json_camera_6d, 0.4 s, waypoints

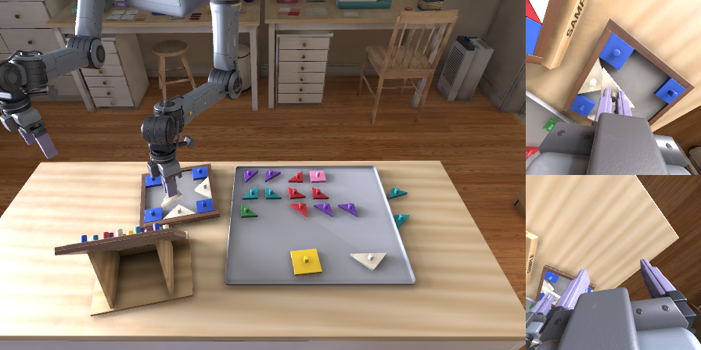R -616 -82 935, 1 73 69, -81 -40 44, 94. L -271 44 989, -4 75 66, -59 -55 59, 12. Camera 788, -1 -72 -69
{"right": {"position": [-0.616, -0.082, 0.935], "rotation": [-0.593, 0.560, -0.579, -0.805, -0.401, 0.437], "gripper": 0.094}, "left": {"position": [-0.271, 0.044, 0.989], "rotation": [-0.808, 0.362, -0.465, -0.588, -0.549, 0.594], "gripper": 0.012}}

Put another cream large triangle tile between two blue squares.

{"right": {"position": [-0.617, -0.082, 0.935], "rotation": [-0.593, 0.560, -0.579, -0.805, -0.400, 0.438], "gripper": 0.094}, "left": {"position": [-0.331, 0.034, 1.007], "rotation": [-0.632, 0.485, -0.604, -0.774, -0.428, 0.466], "gripper": 0.000}}
